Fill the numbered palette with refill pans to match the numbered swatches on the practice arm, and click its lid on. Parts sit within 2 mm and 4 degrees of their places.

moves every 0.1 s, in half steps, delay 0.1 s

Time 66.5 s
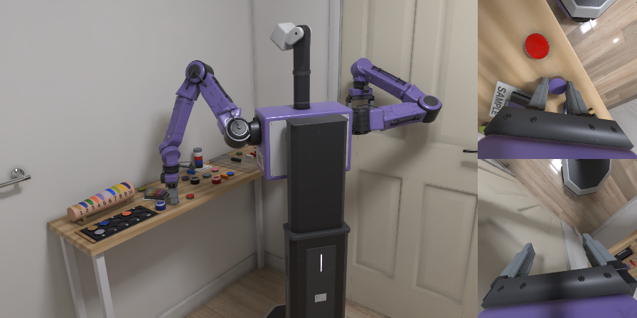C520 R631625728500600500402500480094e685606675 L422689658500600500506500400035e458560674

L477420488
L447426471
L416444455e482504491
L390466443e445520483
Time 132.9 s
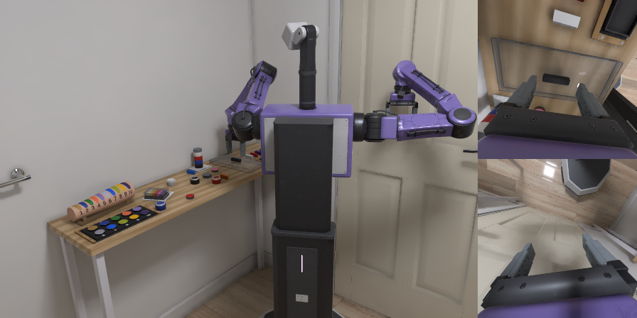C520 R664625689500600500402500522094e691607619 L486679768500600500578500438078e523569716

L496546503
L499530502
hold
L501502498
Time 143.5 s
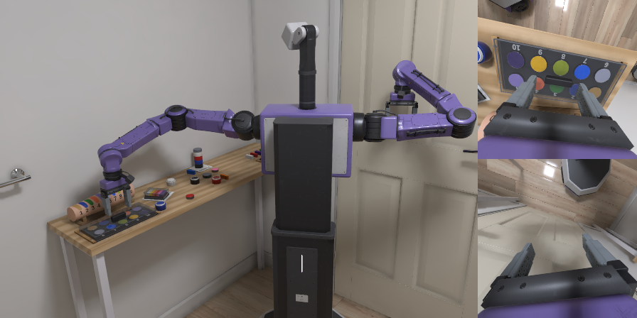C520 R664625689500600500402500522094e691606619 L377674618500600500434500425078e431601681

L532456511
L521476508
L509488504
hold
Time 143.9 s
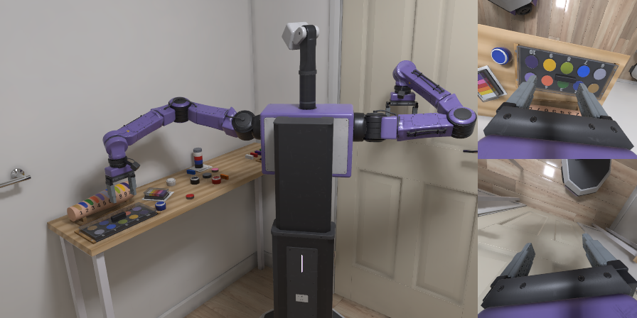C520 R664625689500600500402500522094e691606619 L382666619500600500434500425078e433597684

L500498500
hold
hold
hold
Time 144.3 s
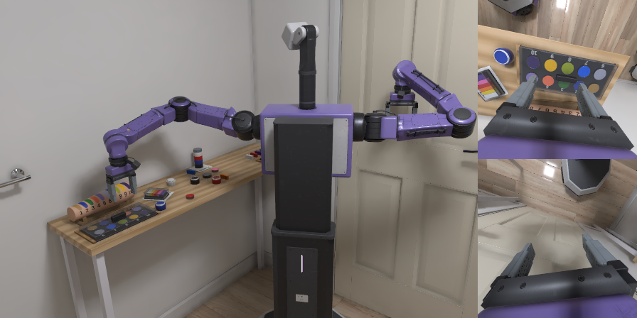C520 R664625689500600500402500522094e691606619 L382665619501600500434501425078e433597685

hold
hold
hold
hold
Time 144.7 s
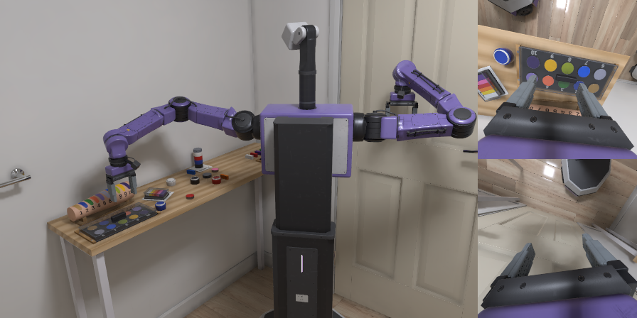C520 R664625689500600500402500522094e691606619 L382666619501600500434501425078e433597685

hold
hold
hold
hold
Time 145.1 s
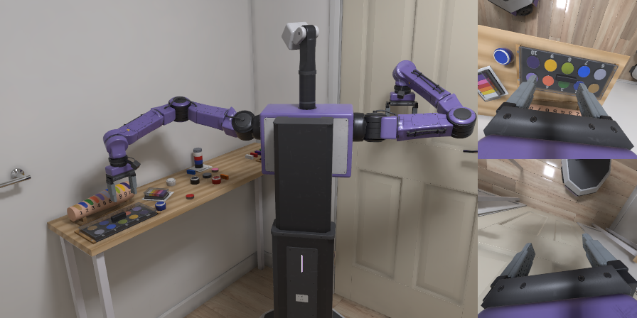C520 R664625689500600500402500522094e691606619 L382666619501600500434501425078e433597685

done
